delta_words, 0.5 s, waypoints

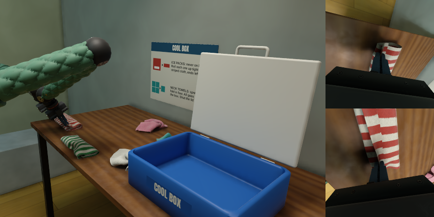R -554 488 1352, 35 88 31, 67 -47 58, 3. L -672 490 1488, 35 88 31, 67 -47 58, 3. Camera 525, 1 27 96, 100 -3 0

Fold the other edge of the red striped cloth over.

R up 2 tipaway 0 open 2 L right 1 up 4 tipaway 0 open 3
